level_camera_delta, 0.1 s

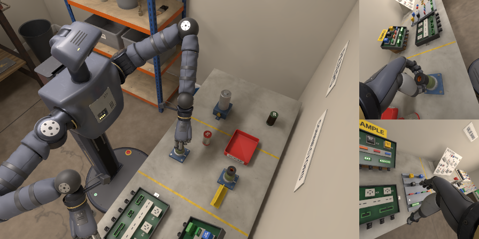R -277 904 194, 1 100 0, 35 0 -94, 96, tips 15 -12 123, 21 106 124, 4 106 125, -13 107 122, -28 104 102. L 2 1033 610, 0 100 1, 12 -1 99, 31, tips 16 -23 124, 24 -69 125, 6 -70 125, -10 -42 56, -22 -42 51. Base. Camera 1141, 0 81 59, 100 0 0

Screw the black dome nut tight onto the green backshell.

R501500501500500500500 L501500500499514500485t501479495i499510497m500509497r500500501l501501500 B500500500
